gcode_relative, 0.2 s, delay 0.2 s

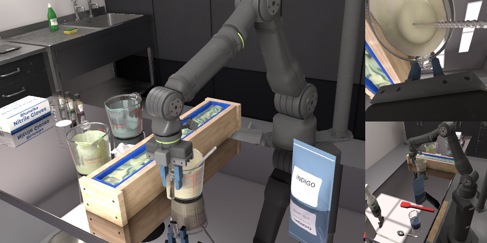R 509 319 78, 0 0 -100, -79 61 0, 26. Camera 602 1174 656, -14 -89 -43, -98 19 -7

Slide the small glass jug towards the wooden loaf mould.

G91 G1 X0.0 Y0.0 Z0.0 A0.0 B0.0 C0.0 S0.0
